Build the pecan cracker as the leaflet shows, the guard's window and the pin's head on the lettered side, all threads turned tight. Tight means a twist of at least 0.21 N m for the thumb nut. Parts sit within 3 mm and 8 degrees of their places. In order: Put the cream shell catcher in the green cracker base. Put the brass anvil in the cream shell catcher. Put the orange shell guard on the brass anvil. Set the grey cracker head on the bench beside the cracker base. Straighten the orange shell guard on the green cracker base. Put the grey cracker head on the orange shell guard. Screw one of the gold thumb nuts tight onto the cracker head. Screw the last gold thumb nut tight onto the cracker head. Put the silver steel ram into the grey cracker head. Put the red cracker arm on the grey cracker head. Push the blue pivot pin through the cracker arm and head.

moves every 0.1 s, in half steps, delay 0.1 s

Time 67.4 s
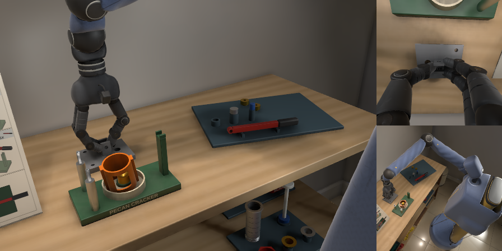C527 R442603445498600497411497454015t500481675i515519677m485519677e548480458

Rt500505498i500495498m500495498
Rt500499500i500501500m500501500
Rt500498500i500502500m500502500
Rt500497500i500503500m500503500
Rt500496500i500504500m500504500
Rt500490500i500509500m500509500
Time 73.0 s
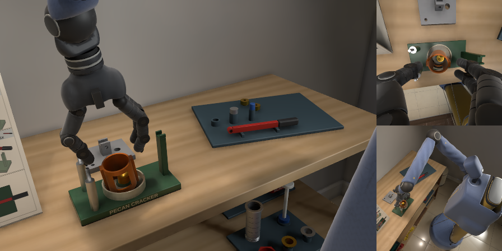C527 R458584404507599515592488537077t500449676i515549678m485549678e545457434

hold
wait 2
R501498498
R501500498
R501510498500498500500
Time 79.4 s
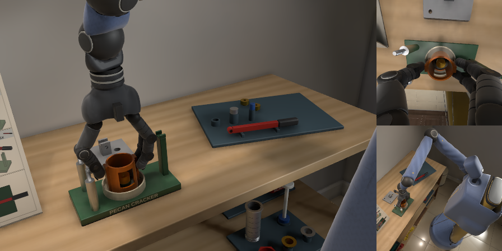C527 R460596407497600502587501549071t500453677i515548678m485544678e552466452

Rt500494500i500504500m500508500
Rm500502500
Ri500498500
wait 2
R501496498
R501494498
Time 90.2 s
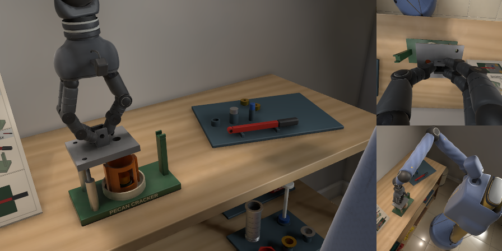C527 R454573404497600499413497452015t500481676i515519677m485519677e554461450

R504510501
R501510498
R500506497
R502508497
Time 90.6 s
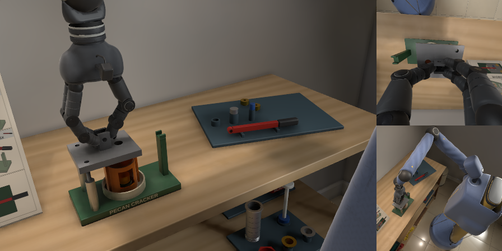C527 R454576404497600498413496452015t500481676i515519677m485519677e554463451

R502514497
R501516498m500482492
R501518498e497512505
R501516498e497510505
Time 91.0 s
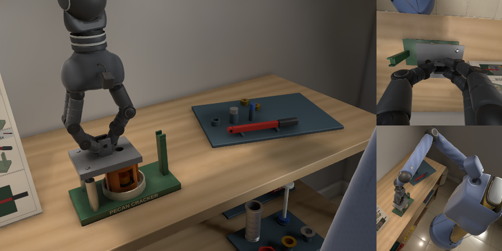C527 R454580404497600498413496452015t500481676i515519677m485519677e553465452

R501514498e495510504
R501508498e498508503
Re500504503
hold
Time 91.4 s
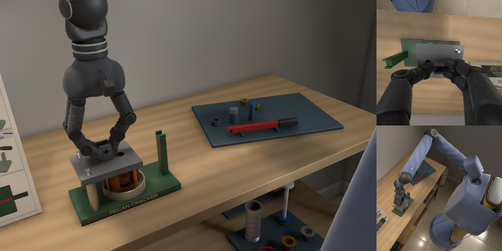C527 R454582404496600498413496452015t500482675i515519677m485519677e552466453

hold
Rt500511496i500491497m500491497
R501498498t500500501i500499500m500499500
R501496498t500498500i500501500m500501500
R502494497t500497500i500502500m500502500
R501484498t500497499i500503499m500503499
R504470501500498500500t500495500i500505500m500504500
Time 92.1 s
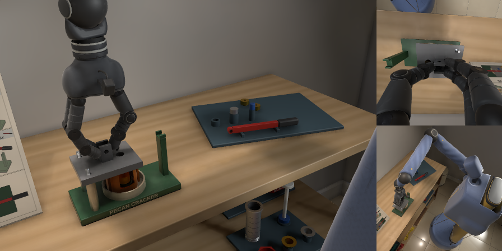C527 R454582404497600498413496452021t500478676i515522677m485522678e553465452

R518458515500486500500t500495500m500505500
R537454538500472500500t500496501m500503501e552462517
R562466565500454500500e575460533
R581482586500440500500t500498501e589464543
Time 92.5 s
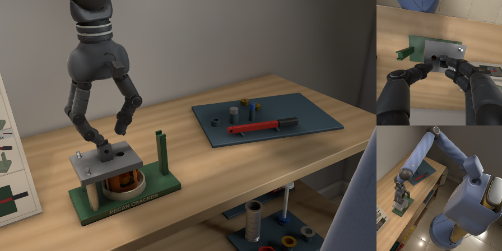C527 R460573410497600498421496439030t500473676i515526677m485526678e564458456

R590488595500432500500t500499500e598468545
R593488597501430498500e598468537
R591492596501430498500e594470530
R589498597501430498500e592472526
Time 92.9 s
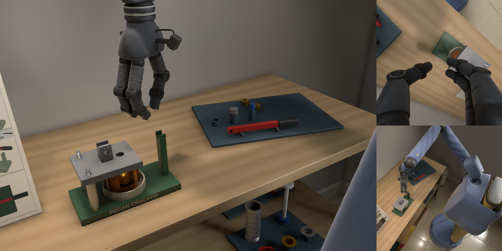C527 R480571431497600497462497408031t500472677i515526677m485526678e586450464

R589504597502428497500i500501501e585478521
R590508595502428497500e582482519
R590514595501430498500e582486516
R588520594501430498500e577490515
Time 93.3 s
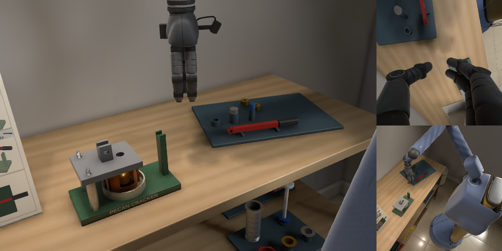C527 R500573453499600497516497401032t500472676i515527678m485526678e606446469

R586526593503432500500e570494515
R586532590503432500500e566498514
R586538590503432500500e560504515
R585542591503432500500e557508516
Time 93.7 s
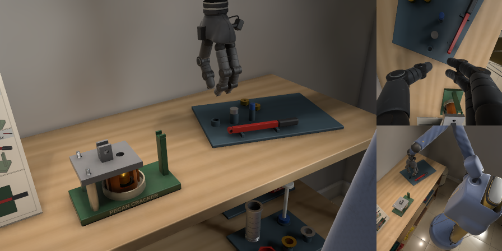C527 R520580474500600498563498422032t500472676i515527678m485526678e622445472

R583544590502434501500e555510516
R583544588502434501500e554518521
R577540579503440500500e563544539
R565536568503450500500e569570556
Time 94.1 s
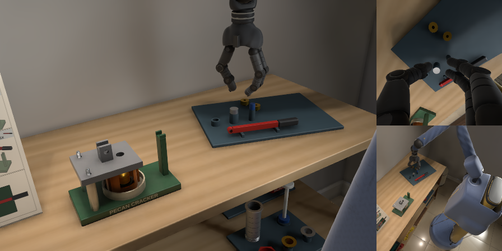C527 R538590494500600499593500463032t500472676i515527678m485526678e636450477

R542536544503466500500e551574553
R518532520503484500500e526562543
R502518501e507538525
R498502496
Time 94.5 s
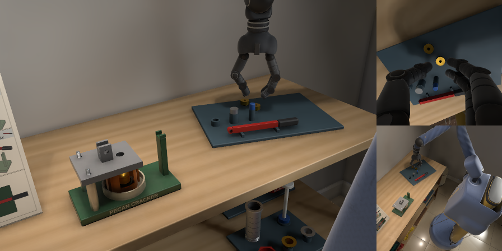C527 R546598503500600499599500483032t500472676i515527678m485526678e644462485

hold
R500496497
hold
R500498497500498500500
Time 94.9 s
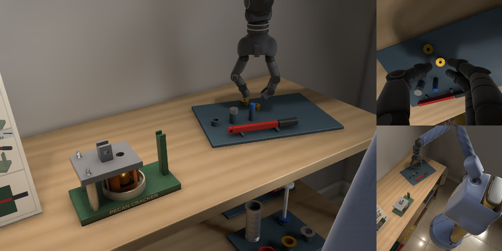C527 R546598503500600500599500483032t500472676i515527678m485526678e644462485

hold
hold
hold
R498508496e499518512
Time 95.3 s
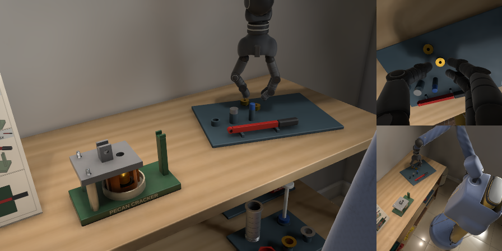C527 R546598503500600500599500484032t500472676i515527678m485526678e644462485

R496520495500498500500e502534521
R498528496e505548528
R500530497500498500500e510556531
R500526497e509552529
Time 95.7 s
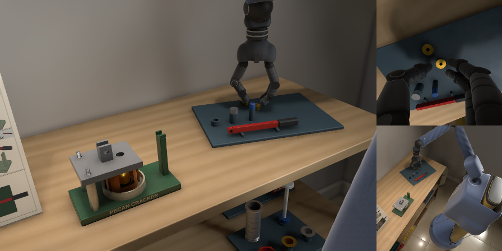C527 R546605503500600500599500485032t500472676i515527678m485526678e645471490

R500520497e505542521
R500510497e502524511
Re501512506
hold
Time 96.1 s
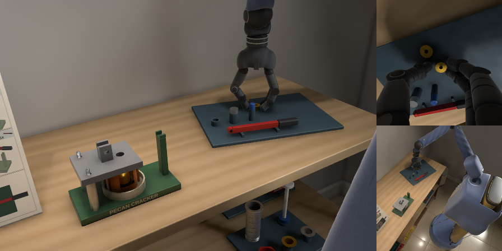C527 R546607503500600500599500485032t500472676i515527678m485526678e645476493

hold
Rt500504500i500495500m500496500
Rt500510500i500494500m500495500
Rt500505500i500494500m500495500
Rt500505500i500494500m500495500
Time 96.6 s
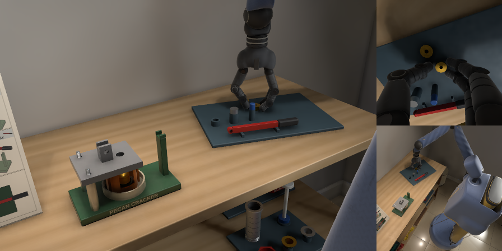C527 R546607503500600500599500485022t500478677i515523678m485523678e645476493

Rt500501500i500494500m500495500
Rt500504499i500496499m500497499
Rt500514494i500490495m500491496
Rt500523490i500484493m500485494
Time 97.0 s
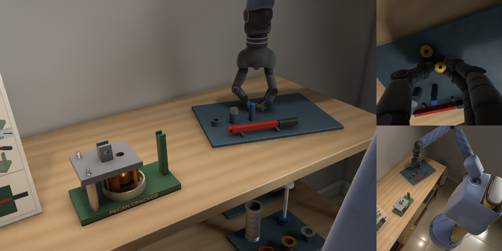C527 R546607503500600500599500485017t500479676i515519678m485520678e645476493

R500496497m500485494
R498484496i500484494m500484494
R498468496t500521490i500483493
R494448491
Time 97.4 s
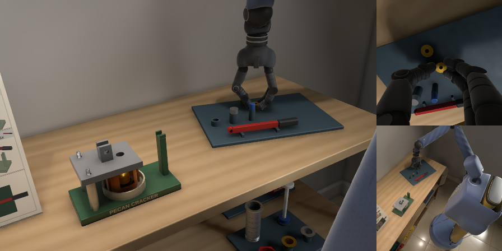C527 R546604503500600500599500485015t500481676i515519678m485519678e646474492

R485432480500498500500
R462424456500494500500e476458478
R441428431501490498500e451454475
R426438414501488498500e436460477
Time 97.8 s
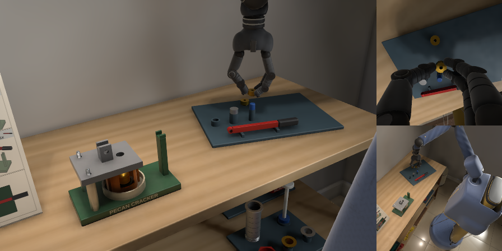C527 R538589494499600500599501489015t500482675i515519678m485519678e641465487

R419448406498488499500e429468479
R419452406497488500500e427472478
R419456406499488502500e425472474
R419458404500486500500
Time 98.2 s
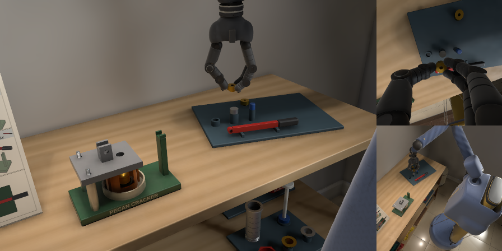C527 R519578471500600500600500500015t500482675i515519678m485519678e625457481

R418458401500486500500m500483493
R415462401499488502500
R415468401499488502500e417484466
R415476401499486502500e413484461
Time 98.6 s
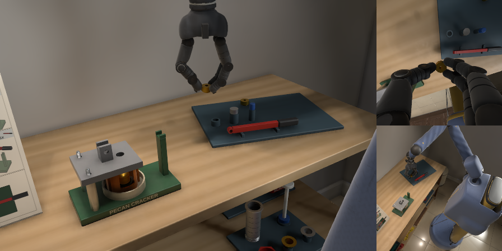C527 R502571453500600500600500509015t500482675i515519678m485519678e606452473

R415478399499486502500e411490457
R415484399499488502500e411496457
R415490399499488502500e407500454
R414494400499486502500e405504450
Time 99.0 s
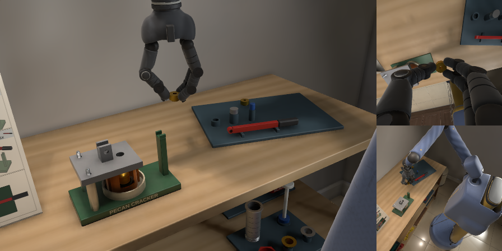C527 R483568431500600500598500519015t500482675i515519678m485519678e585449462

R414500400499486502500e406508446
R415502399499486502500
R415504399499488502500
R415504399499488502500
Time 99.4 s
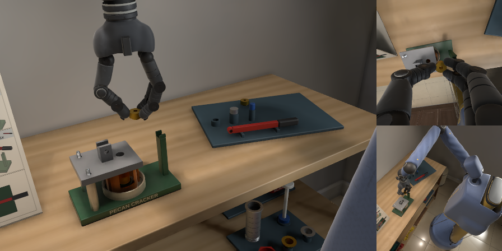C527 R462569406500600500596500530015t500482675i515519678m485519678e564451449

R419508404500486503500
R434526420500488503500
R454542441499492502500
R475546470
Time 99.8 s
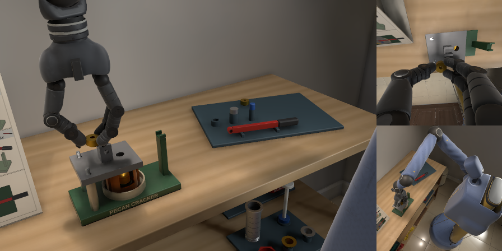C527 R448576391500600500593500537015t500482675i515519678m485519678e547456436

R492538490e481520499
R503518500e495508504
R506502499e501504506
Re501504506
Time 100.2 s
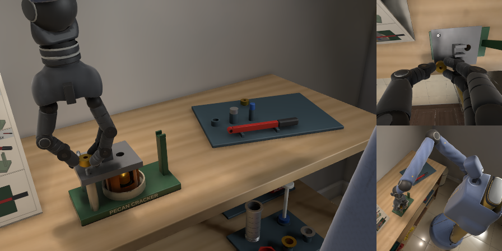C527 R448580390499600499593501537015t500482675i515519678m485519678e544458436

hold
hold
hold
R502498501
hold
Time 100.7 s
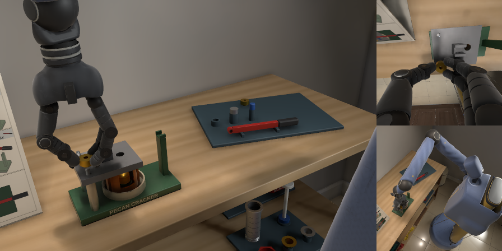C527 R448580390499600499593501537015t500482675i515519678m485519678e545458436

hold
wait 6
Re497508505
Re495520514
Re492530521
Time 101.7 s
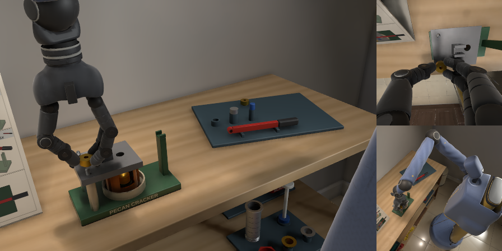C527 R448580391499600499593501537015t500482675i515519678m485519678e544460437

Re491534523
Re489530519
R501500496503500495500
R499500492506500492500
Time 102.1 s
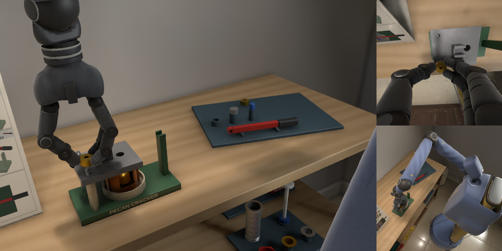C527 R448580390501600500593499537015t500482675i515519678m485519678e542464439

R497504493
R500506497
R502506501
R503506500500500500500
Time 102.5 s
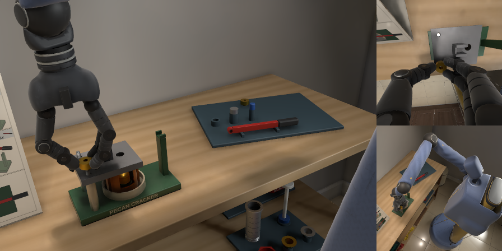C527 R448582390503600501593497537015t500482675i515519678m485519677e540465437

R501508498
R501512498500502500500
R503508500498514503500
R504502501497532508500e511516532
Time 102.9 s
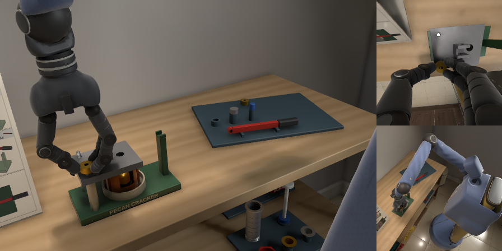C527 R448584390501600500596499529015t500482675i515519677m485519677e540467439

R504498501498560506500
R504498501500584503500t500522490i500482493m500482493
R503498500500596500500
R503498500500600500500
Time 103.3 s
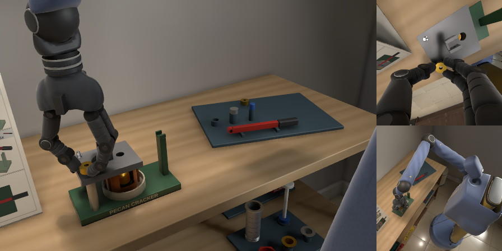C527 R448584391500600499594500467015t500481676i515518677m485519677e540473445

R503498500500598500500
R504498498500598500500
R504498498500598500500e494532515
R504498498500596500500
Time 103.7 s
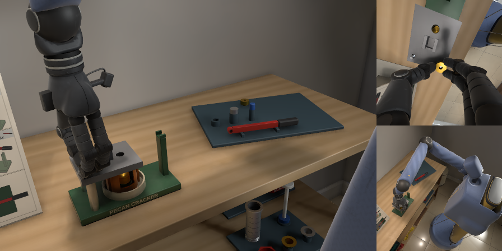C527 R448584391499600499554500416015t500481676i515518677m485519677e539481450

R505498496501588498500
R503498495501554498500
R501498496500520500500
hold
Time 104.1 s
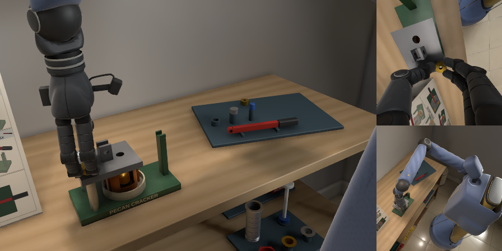C527 R449584391499600499514499401015t500481676i515518677m485519677e539485451

hold
R501498496500496500500t500517493i500488495m500487495e500488493
R499498494500494500500t500506498i500496499m500495499e502476490
R500496493500494500500t500499500i500501500m500501500e504474488
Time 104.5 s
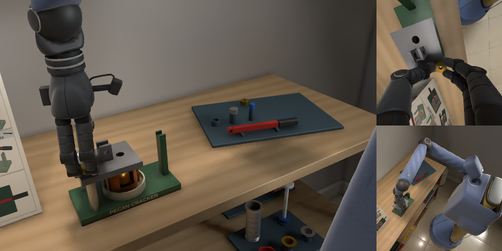C527 R448584391499600499516499401016t500480676i515518677m485519677e539482450

R502498494500488500500t500498500i500502500m500502500e504478488
R501498496500460500500t500498500i500503500m500504500
R499498494500430500500t500499499i500503500
R494498484500420500500m500502500
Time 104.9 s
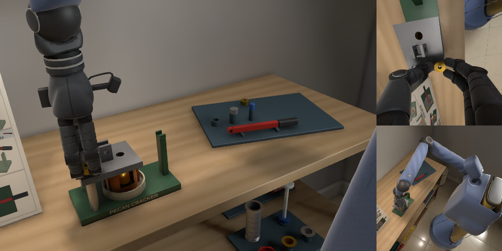C527 R448584391500600500543500410023t500476676i515521678m485522677e540477447

R491498474500424500500e495470469
R501498474500448500500e500470476
R514498480500474503500t500502499e510474490
R516498499499490502500t500503499e514478500
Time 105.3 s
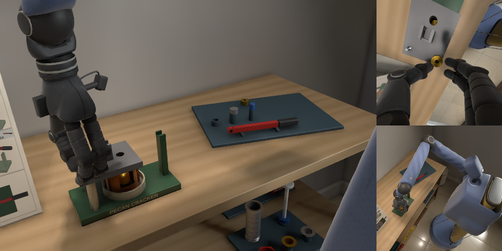C527 R448584386499600500575501434027t500473676i515522678m485522677e540470441

R513498516e514484505
R517498522t500507499e515492513
R521498519t500508498
R526500516t500510498
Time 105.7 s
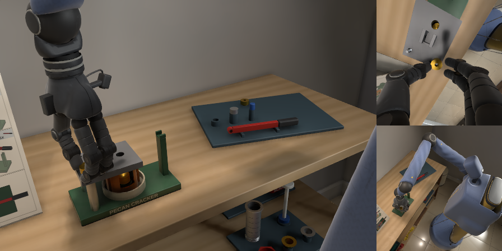C527 R450584389499600499577500436029t500471677i515522678m485522677e543467443

R526500511t500512497
R511500522t500513497
R491500533t500513496
R486498517t500509497
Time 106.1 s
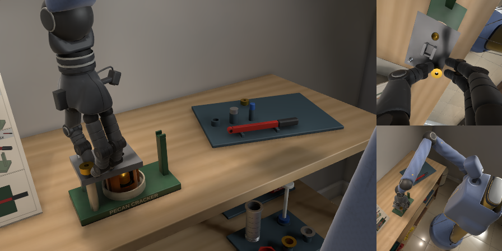C527 R451584395499600499576500435019t500483674i515522678m485526678e545468446

R486498492t500497501i500501500
R477498484t500494502m500496499
R471498482t500493502m500495499
R476498476m500492498
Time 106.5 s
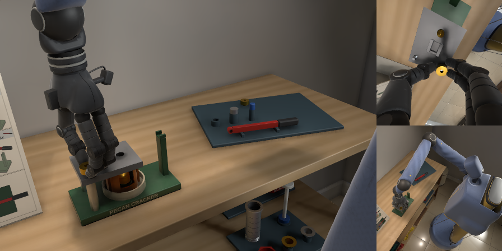C527 R447584392500600499576500435026t500478676i515525678m485527678e542468442

R483498468m500491498
R479498471i500495499m500496499e476518486
R479498478i500493498m500501500e476532496
R509498484i500492498e499514509
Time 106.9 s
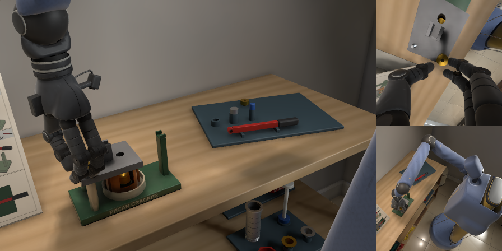C527 R443584387500600499576500435025t500477676i515528679m485520677e537472439

R541498490i500491498e524478512
R539496503e526472511
R521496515t500499501i500501501m500501501
R515500520t500503499i500503501
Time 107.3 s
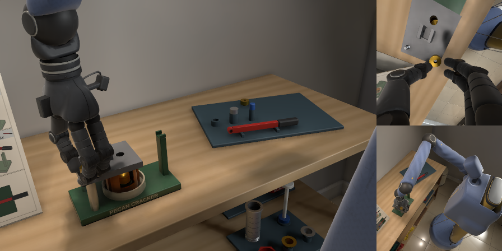C527 R449584387499600499576500436028t500471677i515520677m485522677e541468441

R519500521t500506499
R524500514t500507498
R525498510t500508498
R509498521t500509498i500501500
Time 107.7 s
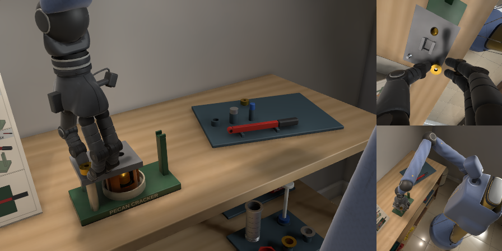C527 R452584391499600499576500435030t500470677i515523678m485523678e545467445

R491500533t500510497
R483500517t500505498
R483500493t500498500
R478498482t500496501
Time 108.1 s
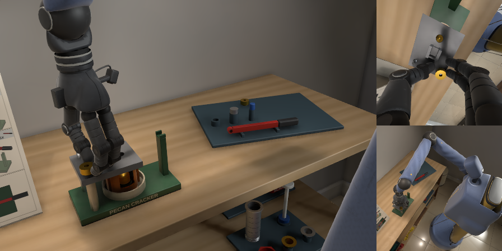C527 R450585394500600499576500435024t500479675i515523678m485528679e544468445

R472498480
R474498474t500498501m500493498
R481498467
R480498469e476518486
